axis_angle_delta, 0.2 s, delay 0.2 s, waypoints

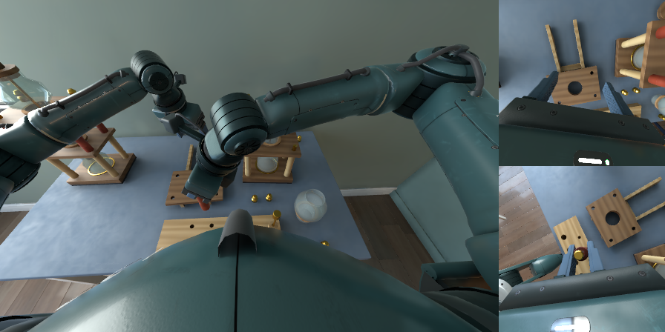R 309 103 227, 13 49 -86, 97 -24 0, 21. L 515 148 203, 24 -9 -97, -34 -94 0, 84. Base. Head -3 50. Camera 106 -4 536, 64 -3 -77, -5 -100 0

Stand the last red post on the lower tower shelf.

right position: 5.6 -8.3 3.0; rotation: -0.02 0.01 -1.00 12.4; gripper: 1.7
left position: 0.0 0.1 0.0; rotation: 0.27 0.44 0.86 0.6
base: 0.0 0.1 0.0
